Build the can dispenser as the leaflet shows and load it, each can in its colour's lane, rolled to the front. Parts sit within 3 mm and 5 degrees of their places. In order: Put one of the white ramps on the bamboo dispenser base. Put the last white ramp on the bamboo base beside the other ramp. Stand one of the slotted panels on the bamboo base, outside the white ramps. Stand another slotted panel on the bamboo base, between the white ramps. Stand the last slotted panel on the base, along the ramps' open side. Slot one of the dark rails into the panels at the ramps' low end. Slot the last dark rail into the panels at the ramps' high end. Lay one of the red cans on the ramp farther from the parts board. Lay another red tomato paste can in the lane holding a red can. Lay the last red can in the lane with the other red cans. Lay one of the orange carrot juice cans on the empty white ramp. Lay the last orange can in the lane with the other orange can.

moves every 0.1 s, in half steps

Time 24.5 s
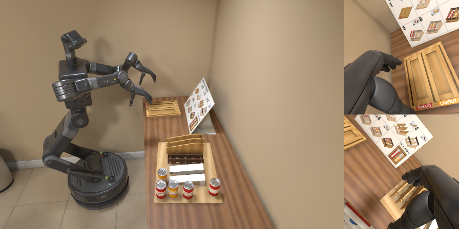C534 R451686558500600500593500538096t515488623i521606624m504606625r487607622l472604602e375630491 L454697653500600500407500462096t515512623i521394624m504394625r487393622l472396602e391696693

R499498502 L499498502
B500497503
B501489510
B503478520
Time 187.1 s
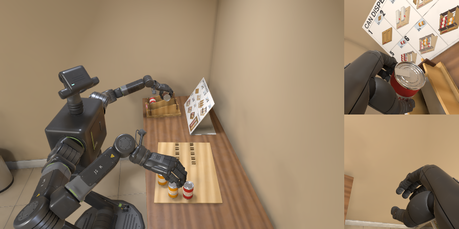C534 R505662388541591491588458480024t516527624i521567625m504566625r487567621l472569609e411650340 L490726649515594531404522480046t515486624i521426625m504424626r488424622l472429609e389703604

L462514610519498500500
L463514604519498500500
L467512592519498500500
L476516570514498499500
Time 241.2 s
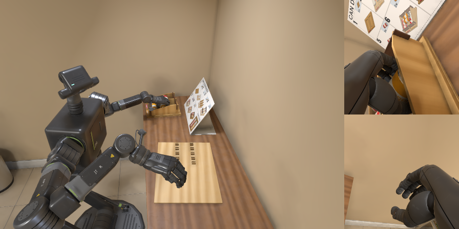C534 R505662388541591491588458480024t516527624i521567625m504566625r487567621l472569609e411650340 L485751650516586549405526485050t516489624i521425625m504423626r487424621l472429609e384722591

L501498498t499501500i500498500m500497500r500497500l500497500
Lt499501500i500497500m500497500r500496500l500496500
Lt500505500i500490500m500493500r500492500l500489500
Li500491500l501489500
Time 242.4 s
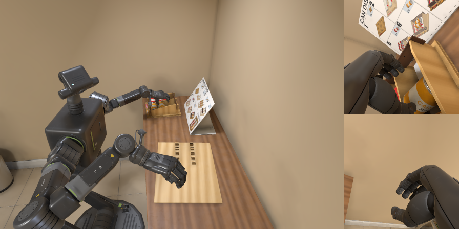C534 R505662387541591491588458480024t516527624i521567625m504566625r487567621l472569609e411650340 L483738650516586548405526485067t515494625i521412625m504412626r487411622l472410609e383718593

L461426507499500506500t500514500i500488500m500487500r500488500l500489496
L433438513497500512500i500491500r500491500
L413448520497500517500
L403454521499500518500
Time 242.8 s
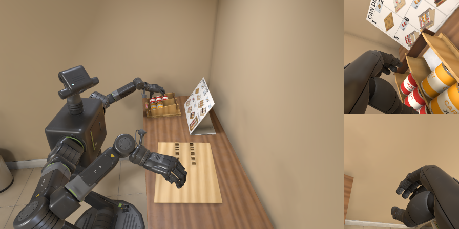C534 R505662388541591491588458480024t516527624i521567625m504566625r487567621l472569609e411650340 L469727652509588547403518485090t515506625i521400625m504401626r487400622l473402606e377713596

L402458523499500518500
L409464520499500518500
L427472517498500515500
L446478512497500512500
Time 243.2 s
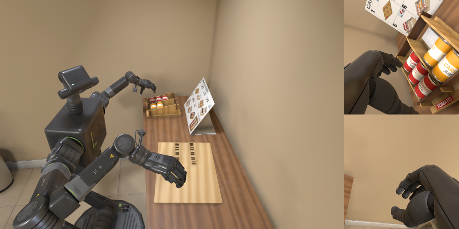C534 R504662387541591491588458480024t516527624i521567625m504566625r487567621l472569609e411650340 L452720656500589546401508485090t515506625i521400626m504401626r487400622l473402606e369709595

L467486508
hold
hold
hold
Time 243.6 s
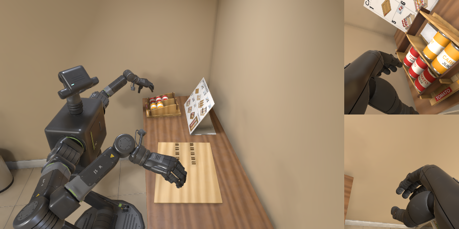C534 R505662388541591491588458480024t516527624i521567625m504566625r487567621l472569609e411650340 L449719657498589545401506485090t515506625i521400626m504401626r487400622l473402606e368708595

hold
hold
hold
L503498499
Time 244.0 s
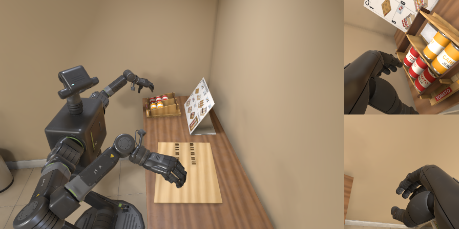C534 R504662388541591491588458480024t516527624i521567625m504566625r487567621l472569609e411650340 L449719657498589545401506485090t515506625i521400626m504401626r487400622l473402606e368708595

hold
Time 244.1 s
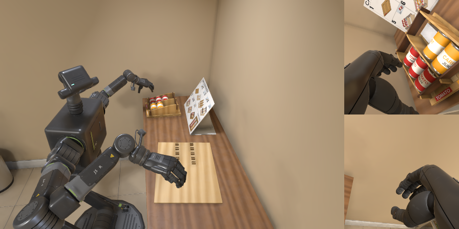C534 R504662388541591491588458480024t516527624i521567625m504566625r487567621l472569609e411650340 L449719657498589545401506485090t515506625i521400625m504401626r487400622l473402606e368708595

hold
hold
hold
hold
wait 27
done
